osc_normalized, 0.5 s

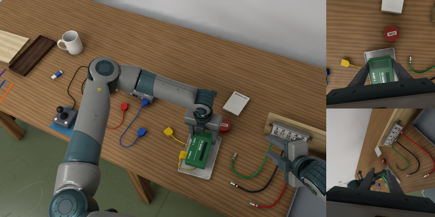R 611 -59 1060, 38 66 -65, -51 -44 -74, 44. L 598 194 856, 0 0 -100, 32 -95 0, 77. Camera 68 -187 2090, 37 41 -84, 62 -78 -10

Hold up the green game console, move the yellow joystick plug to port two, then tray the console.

[0.000, 0.000, 0.000, 0.000, 0.000, 0.000, 0.32, -0.162, 0.241, 0.580, 0.000, 0.000, 0.000, -0.05]
